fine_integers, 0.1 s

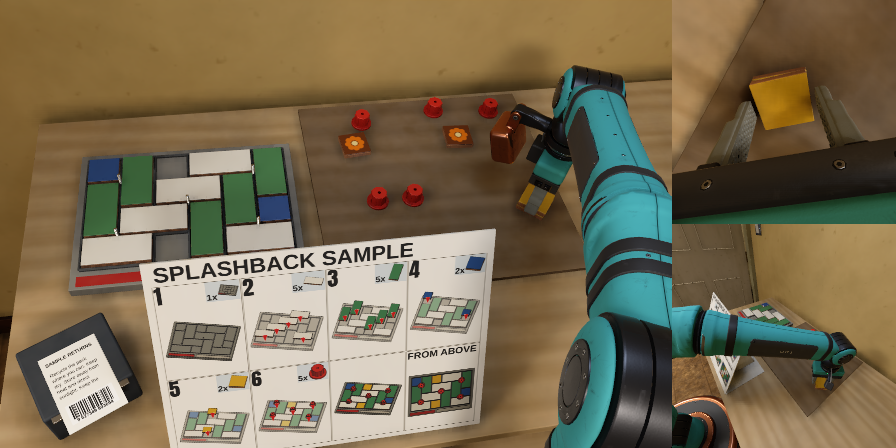R 643 -376 38, 0 0 -100, -64 77 0, 57. Base. Camera 111 231 884, 54 -24 -81, -32 -95 6
64285,-37591,3774,-10727,29522,51,5711,0,0,0

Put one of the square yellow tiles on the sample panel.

64285,-37586,3755,-10727,29521,52,4011,3,-11,1
